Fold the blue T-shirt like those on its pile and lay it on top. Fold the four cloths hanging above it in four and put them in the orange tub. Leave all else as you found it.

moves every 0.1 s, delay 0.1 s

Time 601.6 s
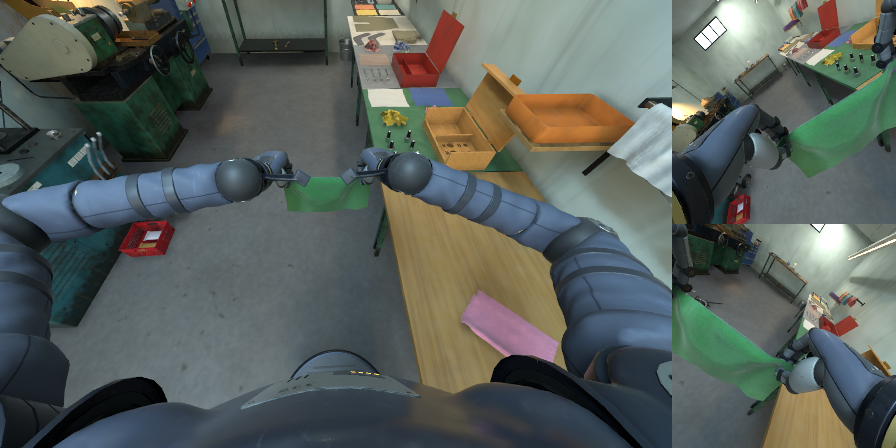C554 R517603362487595528485470594001t517542622i521557625m504558624r488554621l472555609e601582299 L466603360509595529496530405000t516457622i521443625m504444624r487449621l472445609e384561293 E497555

B571500500
L500500499500501500500 B570500500
B569500500
B567500500
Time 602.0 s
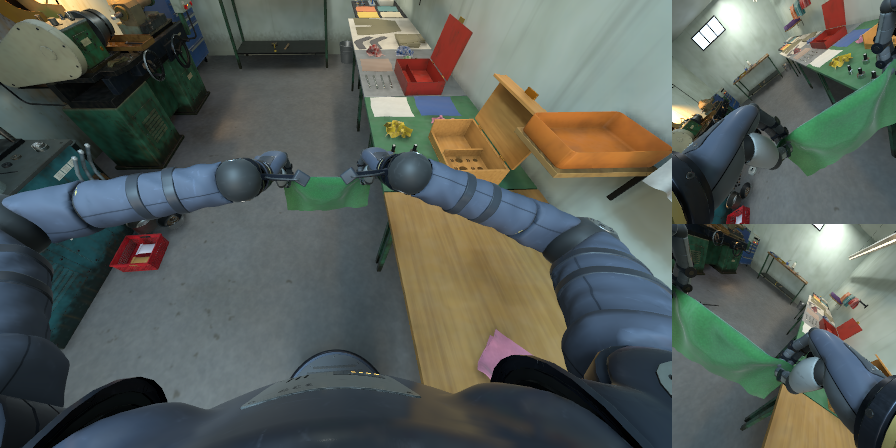C554 R517604362487595528485470594001t517542622i521557625m504558624r488554621l472556609e601582302 L466604359509595529495530405000t516457622i521443625m504444624r487449621l472445609e384561296 E497554

B564500500
B561500500
B557500500
B553500500
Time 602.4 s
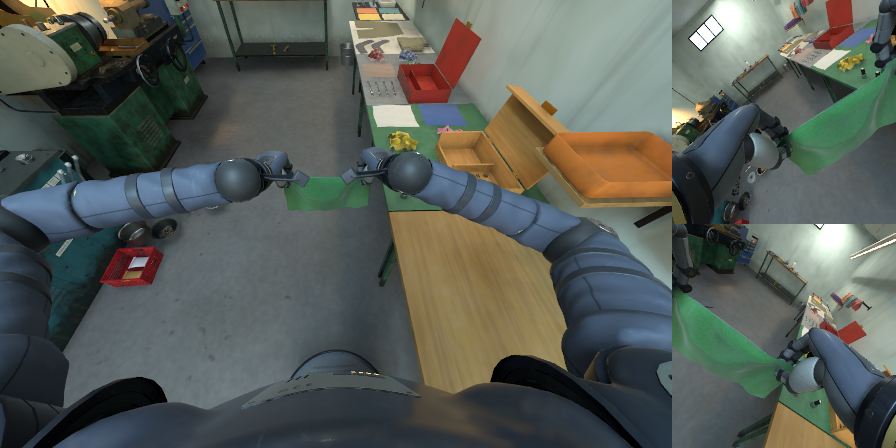C554 R517604362487595528485471594001t517542622i521557625m504558624r488554621l472555609e601582298 L466604359509595529495529405000t516457622i521443625m504444624r487449621l472445609e384561292 E497554

B548500500
B542500500
B537500500
L500498498 B531500500
